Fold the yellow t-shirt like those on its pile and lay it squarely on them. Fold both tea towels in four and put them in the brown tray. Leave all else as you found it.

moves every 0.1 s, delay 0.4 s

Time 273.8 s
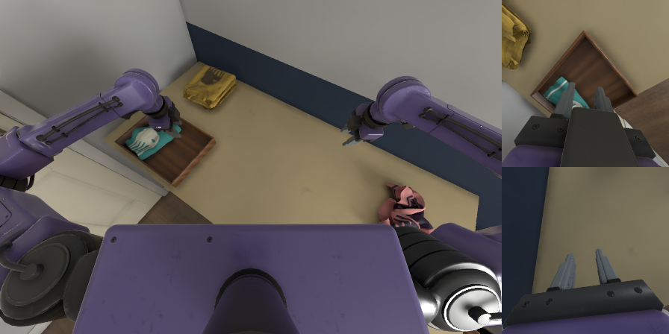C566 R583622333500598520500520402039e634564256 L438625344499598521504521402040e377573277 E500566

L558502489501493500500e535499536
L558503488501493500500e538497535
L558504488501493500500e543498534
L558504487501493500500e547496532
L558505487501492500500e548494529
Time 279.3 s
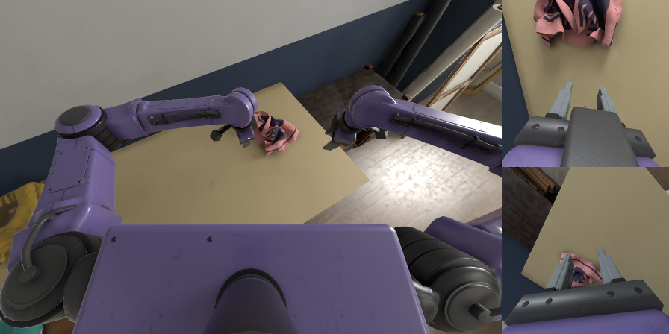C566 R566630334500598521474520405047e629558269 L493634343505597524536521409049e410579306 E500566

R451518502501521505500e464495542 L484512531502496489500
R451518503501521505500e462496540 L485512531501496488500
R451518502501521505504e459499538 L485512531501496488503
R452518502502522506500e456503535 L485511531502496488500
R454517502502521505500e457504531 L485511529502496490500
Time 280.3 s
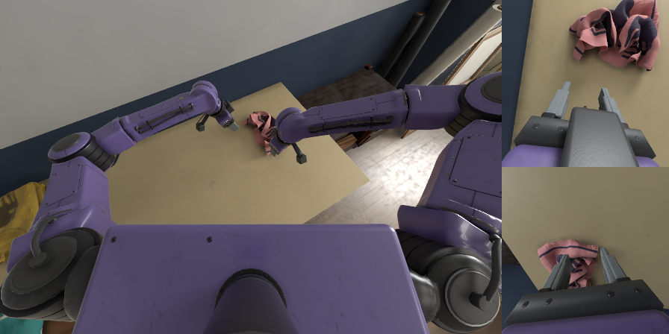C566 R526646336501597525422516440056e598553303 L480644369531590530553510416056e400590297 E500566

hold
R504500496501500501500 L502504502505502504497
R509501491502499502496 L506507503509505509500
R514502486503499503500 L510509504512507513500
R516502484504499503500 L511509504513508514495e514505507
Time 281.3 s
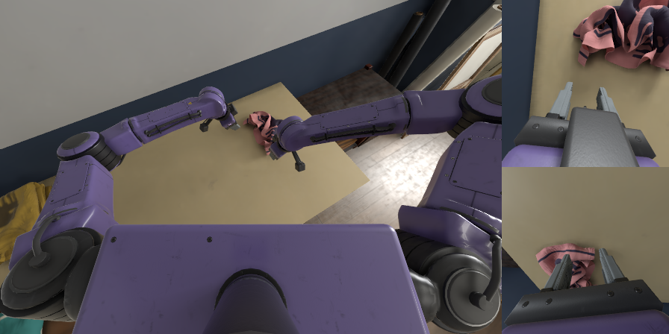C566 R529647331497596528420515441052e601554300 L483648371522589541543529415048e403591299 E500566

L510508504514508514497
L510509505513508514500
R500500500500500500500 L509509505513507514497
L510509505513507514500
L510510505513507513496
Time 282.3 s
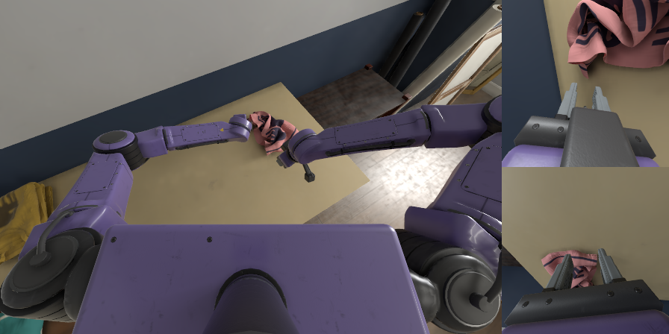C566 R534647326494594532421515441048e610555294 L491656376500571571504570429032e416595304 E500566

L500500500
hold
hold
hold
hold
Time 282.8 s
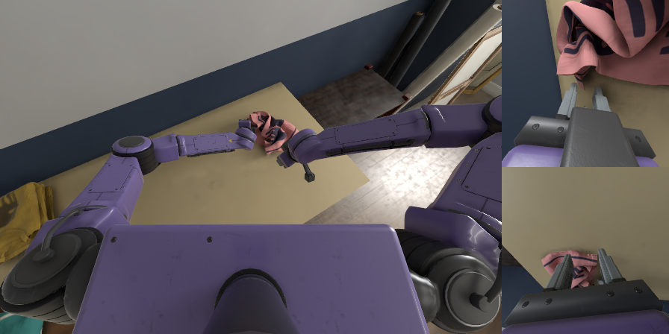C566 R534647326494594532421515441048e610555294 L494664380499562578500578438032e423601304 E500566

L499502507
L499504513
L499504517
L500503516
L499501514
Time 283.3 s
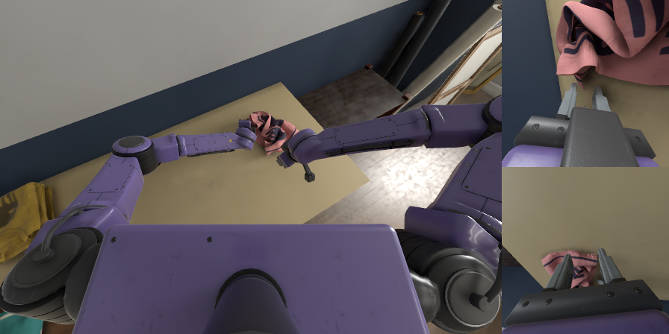C566 R534647326494594532421515441048e610555294 L494664380499562578500578438032e423601304 E500566

L500500512
L500499508
hold
hold
L500500500500500499482
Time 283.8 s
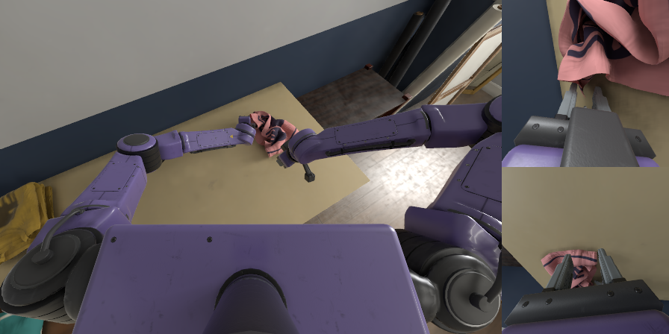C566 R534647326494594532421515441048e610555294 L494665386499562578501578438032e426600305 E500566

hold
hold
hold
L500500500500500500493
L500500500500500500486
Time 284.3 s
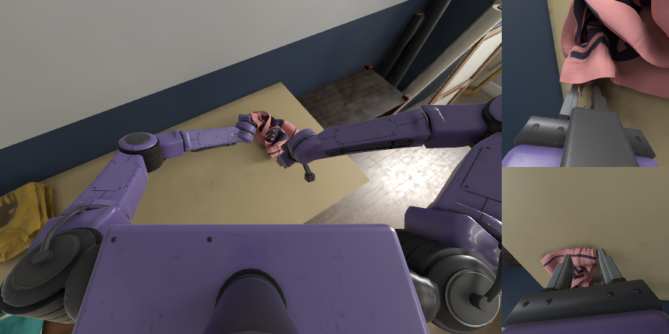C566 R534647326494594532421515441048e610555294 L494665388499562578501578438014e427599305 E500566

hold
hold
hold
hold
L500497499
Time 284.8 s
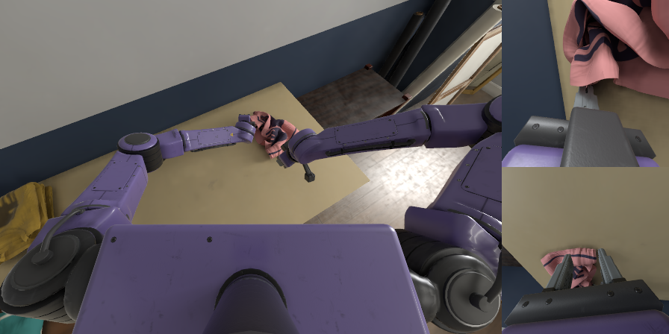C566 R534647326494594532421515441048e610555294 L494665388499562578501578438002e427599305 E500566

L498485497e492497500
L497473494e486493500
L497475495
hold
L500497499
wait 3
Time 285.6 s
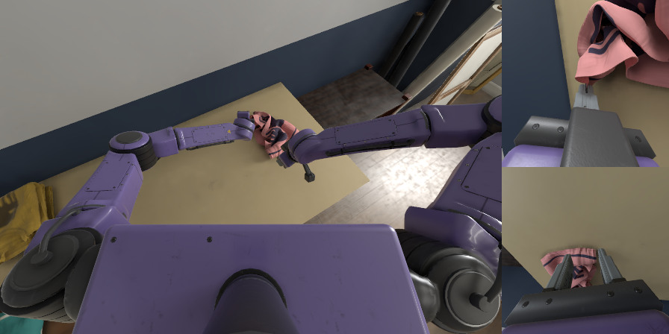C566 R534647326494594532421515441048e610555294 L493658386499562578501578438002e424598305 E500566

hold
L495493500499500500500
L490486500497501500500
L484476501494502500500
L480471501492502500500
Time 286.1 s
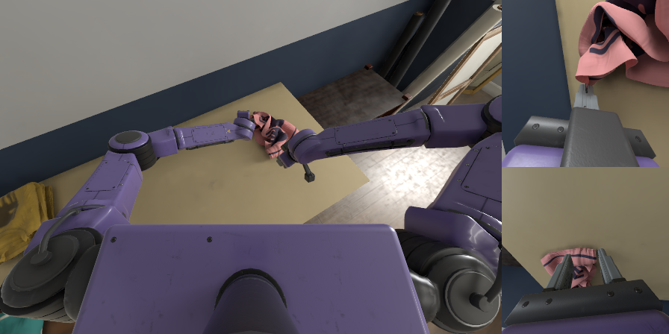C566 R534647326494594532421515441048e610555294 L493658386499562578501578438002e423597305 E500566

L478468501491502500500e476479499
L477468501492503500500e476481497
L476469502492503501500e477481496
L475469502493503501500e477480495
L474469502493503501500e478482494
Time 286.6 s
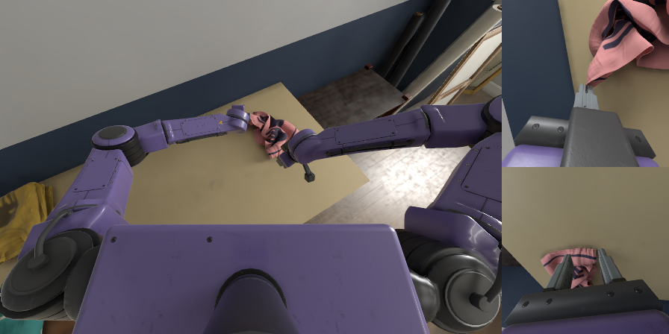C566 R534647326494594532421515441048e610555294 L488650386501567574500574433002e418592306 E500566

L474469502494504500500e478482493
L473470502494504500500e479483492
L473471502494504500500
L472472501494503501500
L473473501494503501500
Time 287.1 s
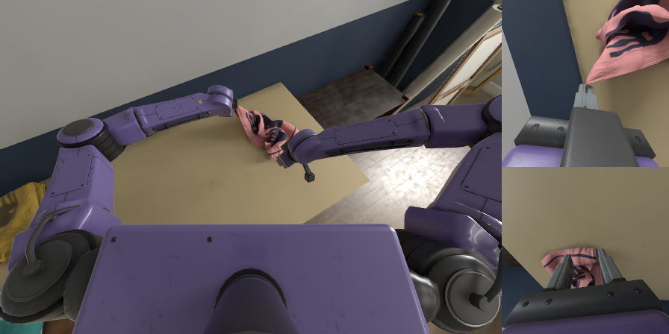C566 R534647326494594532421515441048e610555294 L477636387503575566496566425002e408584304 E500566

L476476501495503500500
L480479502496503500500
L485485501497502500500
L489489501498501501500
L493494500
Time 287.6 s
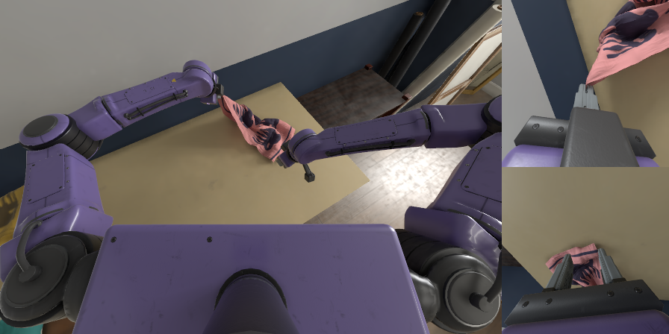C566 R534647326494594532421515441048e610555294 L465624387506580559491560420002e399577300 E500566

hold
hold
hold
hold
hold
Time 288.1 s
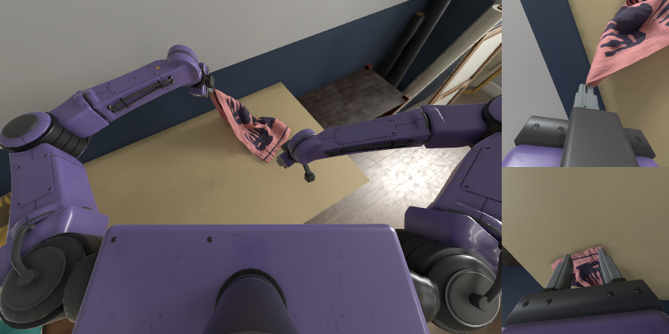C566 R534647326494594532421515441048e610555294 L460619388507582556489557418002e396573298 E500566

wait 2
R492506505496495498500
R484512510493491495496
R477517515490487493500e468505526
R475517516489486493500
R475517516489485494500
R476516515489485494496
R477516515489486494500
R478515514490487494500 L501500500
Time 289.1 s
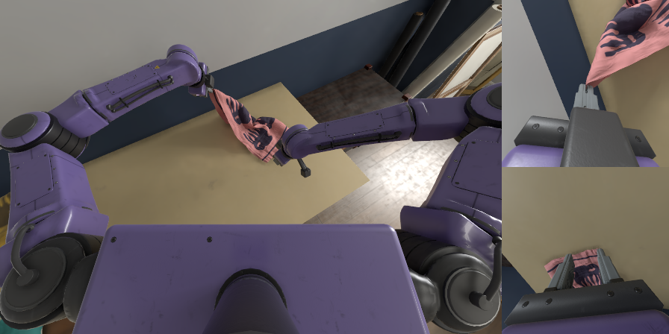C566 R529651329496597524428514432044e601556302 L460618388507582556489557418002e396573298 E500566

R483510510493491496500
hold
hold
R501500499
hold
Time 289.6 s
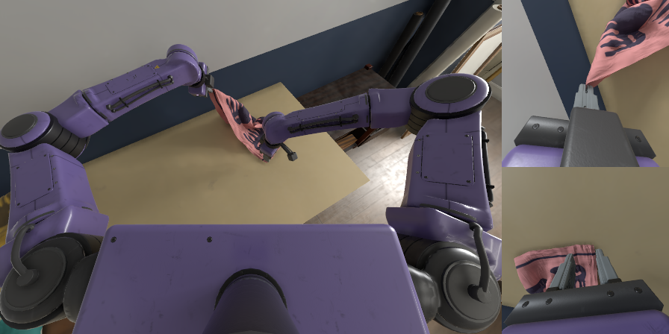C566 R520658335502600509443508418040e588560309 L460618388507582556489557418002e396573298 E500566

R500500500500500500500
R500500500
R500509500
R500526501e495518503
R499536501e492525504
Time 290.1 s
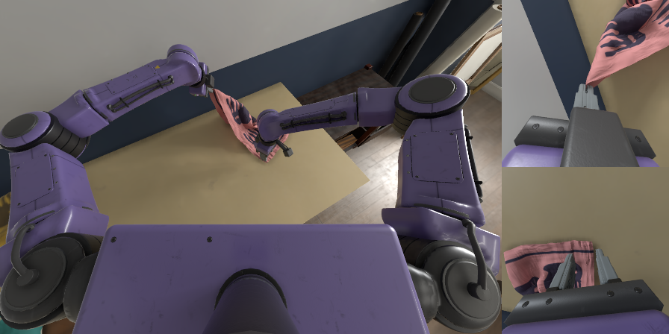C566 R518659336503600506447507415040e584562310 L460618388507582556489557418002e396573298 E500566

R499533501
R500521501
R501510502
R502503502500500500495
R502502503
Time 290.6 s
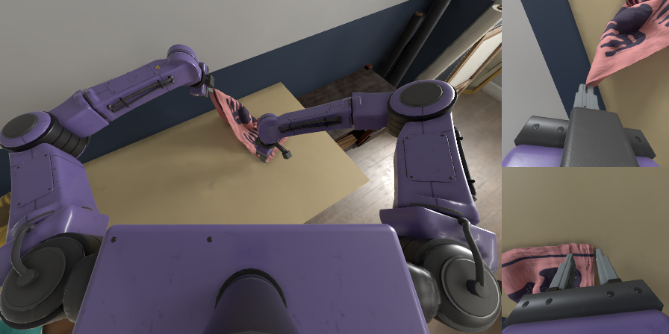C566 R518667337504600506447507415040e582568311 L460618388507582556489557418002e396573298 E500566

R503502504500500500489
R503502505
R503502505501500499494
R504502505
R503501505501500499494
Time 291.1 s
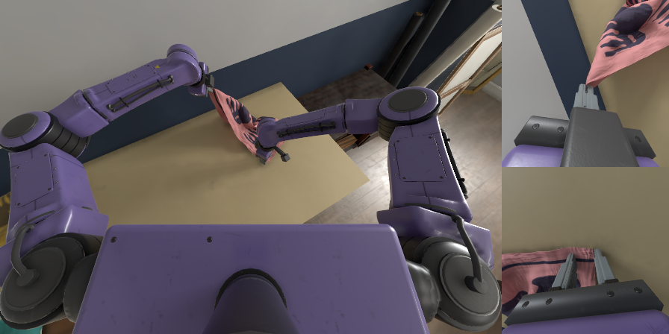C566 R518670337503600505447506415035e582569312 L460618388507582556489557419002e396573299 E500566

R504502506
R504501506501500500494
R504501506
R503501504500500500493
R502501503500500500493
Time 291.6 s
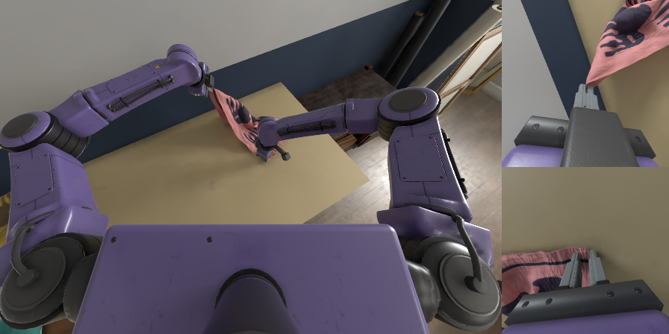C566 R519671339503600505447506415019e582569311 L460618388507582556489557418002e396573299 E500566

R501502501500500500495
hold
hold
hold
R501500500
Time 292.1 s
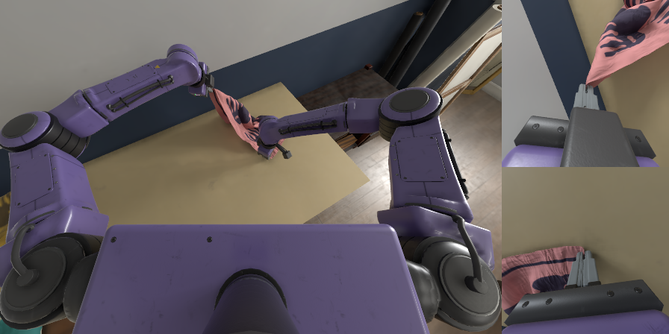C566 R520670340503600506448507415003e583569311 L460618388507582556489557418002e396573298 E500566

R501491500
R500479500e506489498
R500465500e509481497 Le500504500
R499459499e509479496
R500469499
hold
R500496500
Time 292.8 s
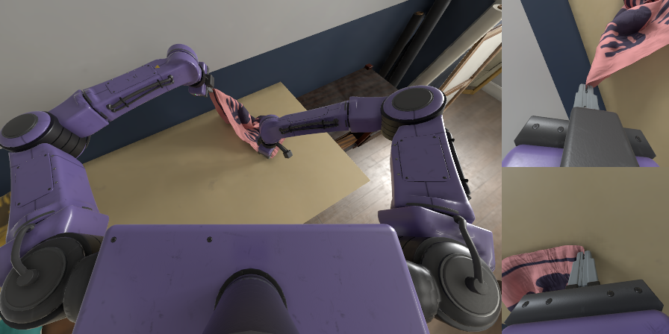C566 R520668340503600506448507415001e583567310 L460618388507582556489557418002e396573298 E500566

hold
hold
hold
hold
hold
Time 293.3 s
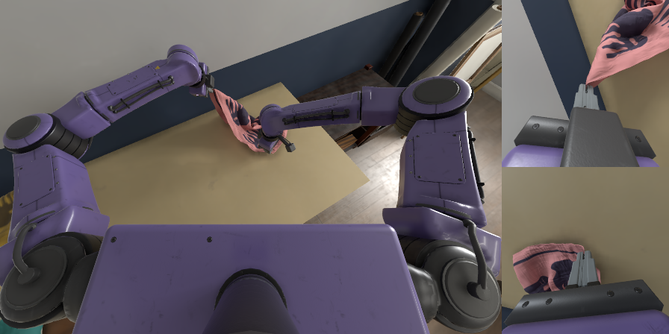C566 R520657340503600506448507415001e586562309 L460619388507582556489557418002e396574298 E500566

R503487499501497500500 L495492492498500499500
R505474497502495500500 L490485484496500499500
R507463496503493500500 L486478477496500498500
R507461494503492500500e518480489 L487477474495499498500
R507461496504492500500e519483488 L487477475495499498500
R507461496503492501500e518483487 L488478476495499499500
R506462497503492501500e515481487 L488479476495499499500
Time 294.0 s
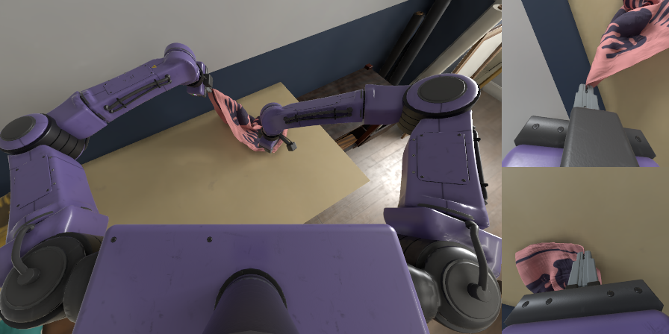C566 R520654340503600507450508414001e587559308 L458617386508583555490556418002e394573296 E500566

R506461497503492500500e515481486 L488478475495499499500
R505461496503492500500e514483486 L488478474495499498500
R505461496504492500500e513484486 L488478474495499498500
R505461497503492500500e513485486 L489478475495499498500
R506461497503492500500e513486485 L489478475495499499500
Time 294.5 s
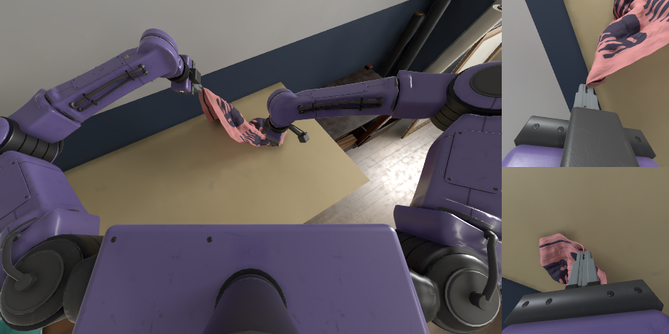C566 R523637338501599513460512409001e595551303 L453607375509586550492551414002e387568290 E500566

R505461498503492500500e513487485 L489479475495499499500
R505460497503492500500e512488485 L489479475495499499500
R504460497503492500500 L489479474495499498500
R504460497503492500500 L489478474495499498500
R504460498504492501500 L489479474495499498500
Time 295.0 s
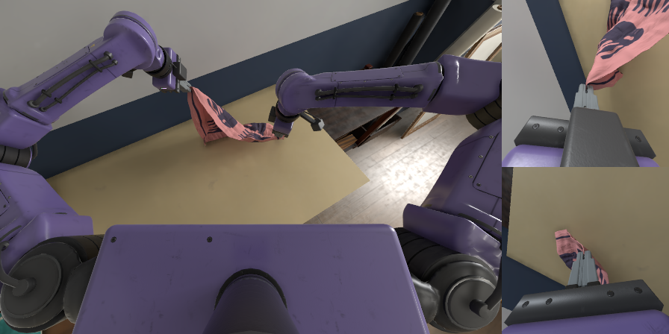C566 R526618337499598518472517405001e603543296 L447597363511589544494545411002e381564282 E500566

R504460498504492501500 L490479474495499499500
R504460499503492501500e509492487 L490480474495499499500
R504460499503492500500e507493489 L491480473495499499500
R503459499503492500500e505492489 L490480473495499498500
R503459499504492500500e504492489 L490480473495499498500
